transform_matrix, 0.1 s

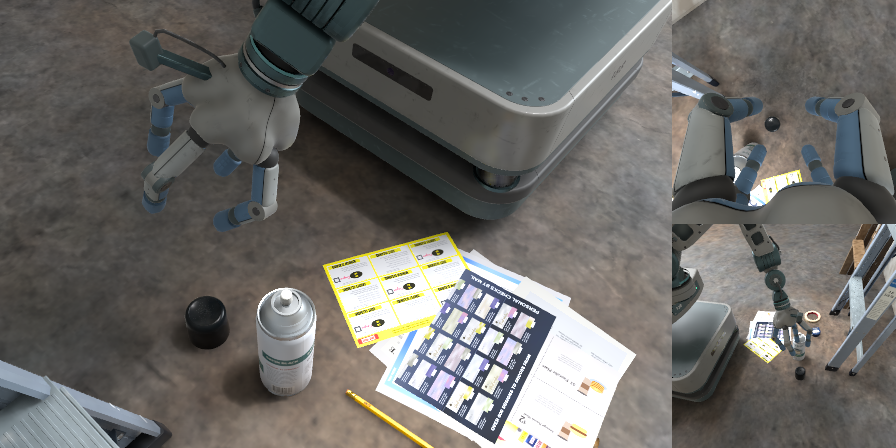R 604 5 267, 34 -36 -87, -94 -12 -32, 81, tips 0 -50 157, 50 0 157, 0 50 157, -50 0 157. Camera 846 368 741, -50 -37 -79, -65 75 7
matrix: -0.014 -0.941 0.339 0.604 -0.927 -0.115 -0.358 0.005 0.376 -0.319 -0.870 0.267; gripper: 0.081; thumb: 0.000 -0.050 0.157; index: 0.050 0.000 0.157; middle: 0.000 0.050 0.157; ring: -0.050 0.000 0.157

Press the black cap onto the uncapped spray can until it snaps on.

matrix: -0.103 -0.961 0.255 0.616 -0.951 0.020 -0.309 -0.010 0.292 -0.275 -0.916 0.234; gripper: 0.082; index: 0.051 0.000 0.158; middle: 0.000 0.051 0.158; ring: -0.051 0.000 0.158
